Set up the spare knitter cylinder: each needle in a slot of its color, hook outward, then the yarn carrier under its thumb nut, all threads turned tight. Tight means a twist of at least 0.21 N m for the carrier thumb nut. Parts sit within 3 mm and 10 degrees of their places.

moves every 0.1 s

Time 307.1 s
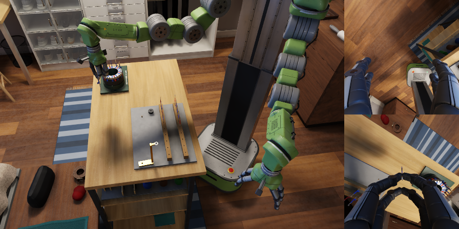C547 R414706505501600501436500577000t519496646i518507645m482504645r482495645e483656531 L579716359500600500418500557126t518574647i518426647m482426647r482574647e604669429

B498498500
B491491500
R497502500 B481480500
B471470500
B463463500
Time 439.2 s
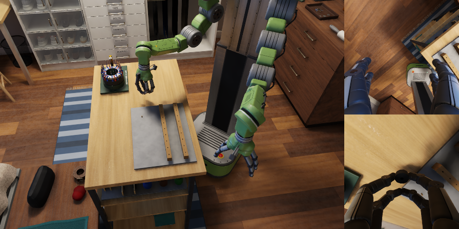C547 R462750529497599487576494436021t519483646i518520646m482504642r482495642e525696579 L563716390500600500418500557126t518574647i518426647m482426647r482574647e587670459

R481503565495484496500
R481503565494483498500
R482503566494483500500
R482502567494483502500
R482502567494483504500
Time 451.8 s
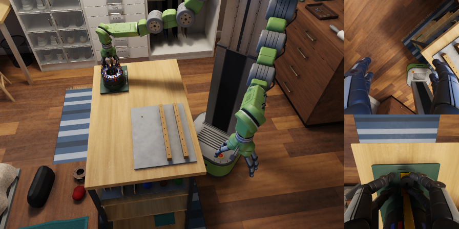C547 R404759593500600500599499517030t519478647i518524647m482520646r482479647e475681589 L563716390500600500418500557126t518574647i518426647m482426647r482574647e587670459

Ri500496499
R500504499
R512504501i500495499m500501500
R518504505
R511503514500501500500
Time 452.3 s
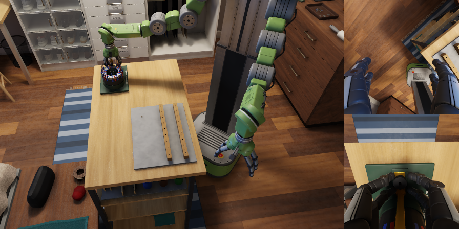C547 R409759594500600500599500517026t519478647i518520646m482521647r482479647e480684589 L563716390500600500418500557126t518574647i518426647m482426647r482574647e587670459

R499503522i500501500
R492504526500500500500
R489506526r500508498
R480506514r500513497e491491506
R474505499r500511497
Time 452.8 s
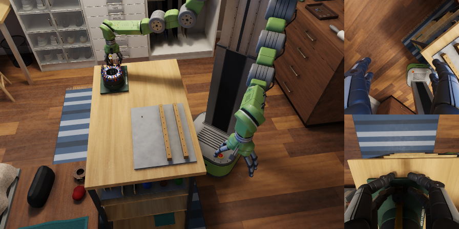C547 R406760604500600499599500516026t519478647i518521647m482521647r482478647e477681593 L563716390500600500418500557126t518574647i518426647m482426647r482574647e587670459

R482503485r500503500
R495504477r500499501
R501504472
R504503475m500491499r500498500
R513503488m500489498
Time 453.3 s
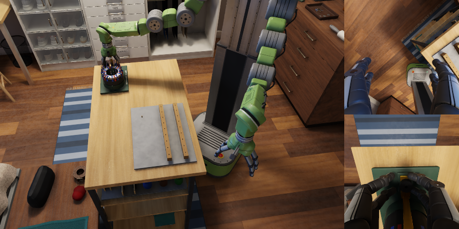C547 R404759594500600500599500517027t519478647i518521647m482525647r482480647e475681589 L564716390500600500418500557126t518574647i518426647m482426647r482574647e587670459

R518504503m500494499
R510504515m500499500
R499503523m500501500
R493504526
R489505525m500501500r500508499
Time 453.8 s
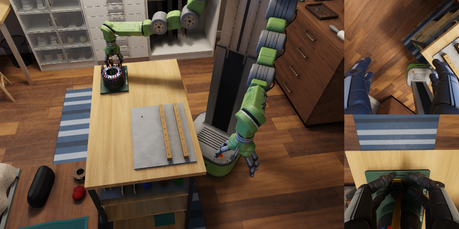C547 R409759600499600500599501517027t519478647i518521647m482520646r482469648e480683591 L564716389500600500418500557126t518574647i518426647m482426647r482574647e587670459

R480505512r500513498
R474505498r500511498
R482504485r500503499
R494504478r500499500
R501504472
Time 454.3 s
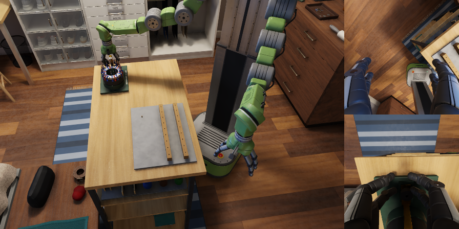C547 R403759600500600500599500517027t519478647i518521647m482529648r482481646e473680592 L563716390500600500418500557126t518574647i518426647m482426647r482574647e587670459

R504504475m500491498
R513503488m500489498
R518504503
R510504515m500499500
R499503522
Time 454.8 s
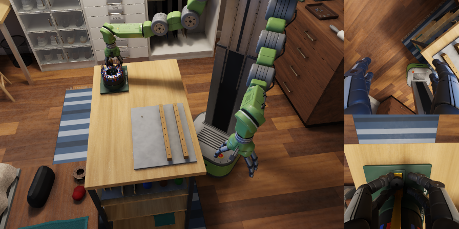C547 R410759595500600500599501517027t519478647i518521646m482519646r482478647e482684589 L564716389500600500418500557126t518574647i518426647m482426647r482574647e587670459

R493503526
R489505525m500501500
R480506513r500513497
R474504499r500511497
R482503485r500503499
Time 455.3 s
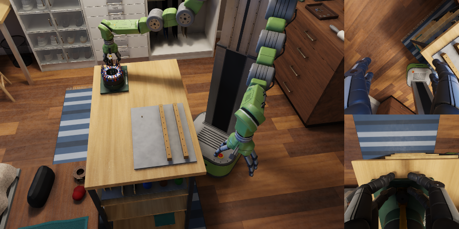C547 R404759603500600499599500516027t519478647i518521646m482520646r482481646e474680593 L563715390500600500418500557126t518574647i518426647m482426647r482574647e587670459

R494504477r500499501
R501504472
R505504473m500492499r500498501
R513503487m500489498
R518504502
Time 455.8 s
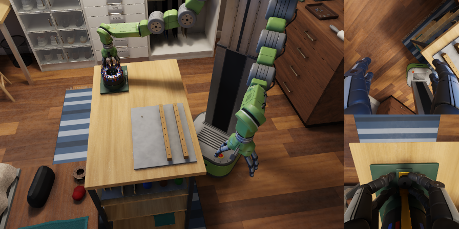C547 R406759593500600500599500517027t519478647i518521647m482521647r482479647e478683588 L564716389500600500418500557126t518574647i518426647m482426647r482574647e587670459

R510503516m500499500
R499503523
R493504526t499502499
R488505527m500501500r500506498
R479505517r500513497e489490507
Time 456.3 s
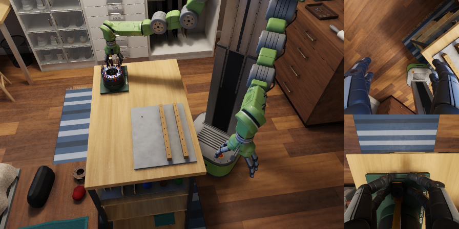C547 R408759602500600500599500517026t518479646i518521647m482520646r482471648e479683592 L564716389500600500418500557126t518574647i518426647m482426647r482574647e587670459

R474505500r500512497
R481503485r500503499
R494504476r500499500
R501504472r500498501
R507504470m500495499r500498501
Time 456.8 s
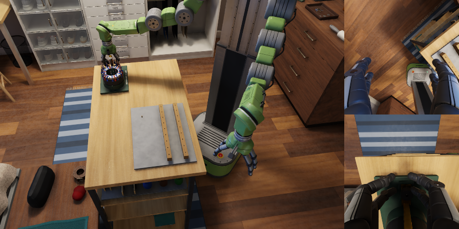C547 R403759600499600501598500517026t518479646i518521647m482530648r482480646e474680591 L563715391500600500418500558126t518574647i518426647m482426647r482574647e587670459

R517504478m500489498
R518502498
R510504515m500498500
R499505525t501503500m500501500
R493505528t501501500
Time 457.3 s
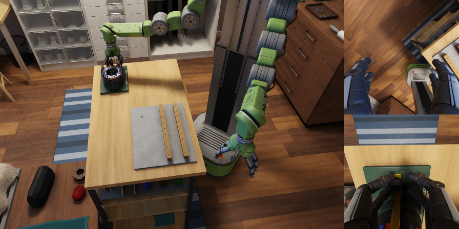C547 R409759596500600499599501517027t518478647i518521647m482520646r482475647e481684590 L564716389500600500418500557126t518574647i518426647m482426647r482574647e587670459

R488505527t500501500
R479505516r500511498
R475505499r500510498
R482503485r500503499
R494504477
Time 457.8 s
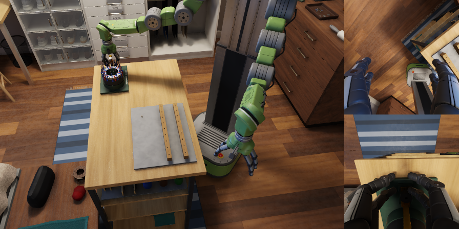C547 R403760603500600499599500516026t518479647i518521647m482521646r482480646e473679593 L563715390500600500418500557126t518574647i518426647m482426647r482574647e587670459

R501504472m500498500r500499500
R506504472m500493499
R513502486m500489498
R519503501
R510504515m500499500
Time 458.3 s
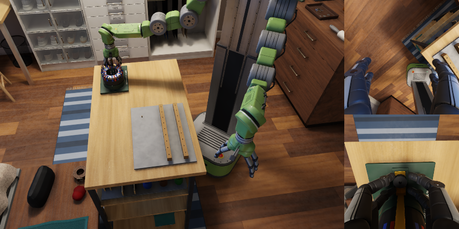C547 R409759593499600500599501517028t518478647i518521647m482520646r482480646e481684588 L564716389500600500418500557126t518574647i518426647m482426647r482574647e587670459

R499504524
R493504527
R490504528m500501500
R486505520r500512498
R485505506t500495500i500505500m500505500r500507498
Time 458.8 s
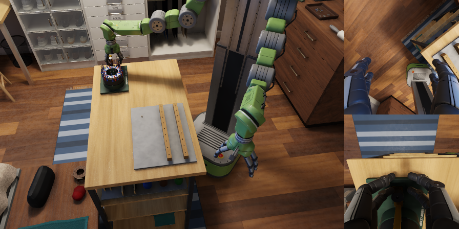C547 R407760604500600499599500516026t518479647i518521647m482521646r482477647e478682593 L563716390500600500418500557126t518574647i518426647m482426647r482574647e587670459

R489503498m500505500r500498500
R494503494499500500500
R498503488495500499500r500496500
R499502485491500498500m500501500r500498500
R499502484490500497500
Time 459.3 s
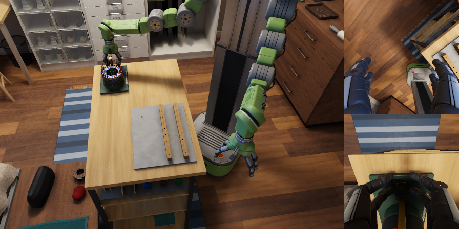C547 R406759599501600493599500516036t518474647i518526647m482526646r482475646e476681593 L564716389500600500418500557126t518574647i518426647m482426647r482574647e587670459

R499502484489500497500
R499503484488500498500
R498502485490498498500
R498503489494492498500
R498503493498486499500
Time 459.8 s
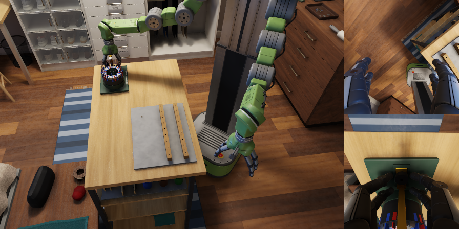C547 R407758591505597476598500521036t518474647i518526647m482526646r482474646e474679595 L564716390500600500418500557126t518574647i518426647m482426647r482574647e587670459

R499504497500484500500
R498504499500486500500
R497505500500492500500
R495504500500497500500
hold
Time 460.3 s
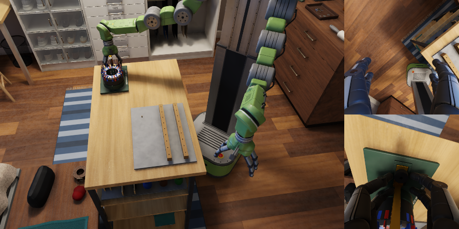C547 R408759590509597477592500539036t518474647i518526647m482526646r482474646e472678594 L564716390500600500418500557126t518574647i518426647m482426647r482574647e587670459

hold
Ri500499500
Rt500501500m500499500r500501500
R495504501t500504500i500496500m500496500r500504500
Rt500509500i500491500m500491500r500509500
Rt500512500i500488500m500488500r500512500
Rt500504499i500496499m500496499r500504499
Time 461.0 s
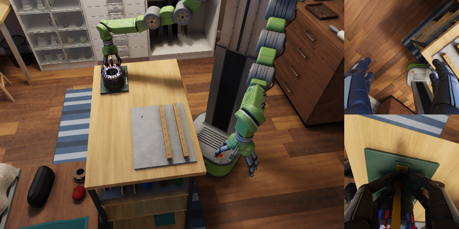C547 R408758590509597477592500539026t518480647i518522647m482520647r482479647e471678594 L564716390500600500418500557126t518574647i518426647m482426647r482574647e587670459

Rt500509495i500484493m500488494r500513494
Rt500519490i500469484m500477487r500525487
Rt500526486i500461478m500469482r500535480
Ri500461478m500479488
R497503500500501500500t500523488m500492496
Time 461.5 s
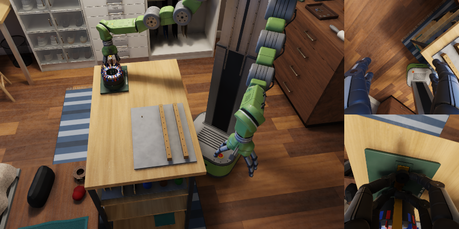C547 R408759590509597477592500538022t518483645i518521646m482489631r482483645e472678594 L563716390500600500418500557126t518574647i518426647m482426647r482574647e587670459

R497503500500506500500t500522489i500461479m500501503
R496503500500512500500r500532482
R495503500500515500500i500462479r500531482
R495503500500516500500
R495502499500516500500
